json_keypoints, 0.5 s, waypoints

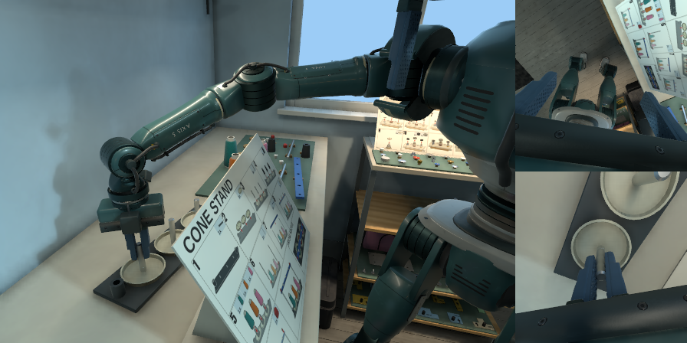R 578 -407 885, -1 1 -100, -94 34 1, 12. L 352 -9 1257, 0 0 -100, 0 -100 0, 110. Base. Camera 667 113 1295, -53 -73 -42, -82 58 3
{"right": {"points": [578.6, -408.2, 1005.0, 593.0, -412.9, 884.9, 563.0, -402.0, 885.1]}, "left": {"points": [352.1, -9.3, 1377.3, 352.1, -74.3, 1257.3, 352.1, 55.7, 1257.3]}, "base": [0.0, 0.0, 0.000]}

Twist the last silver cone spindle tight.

{"right": {"points": [578.5, -406.7, 1006.0, 583.4, -415.0, 886.0, 573.8, -397.5, 886.0]}, "left": {"points": [352.1, -8.7, 1377.2, 352.1, -73.8, 1257.2, 352.0, 56.2, 1257.1]}}
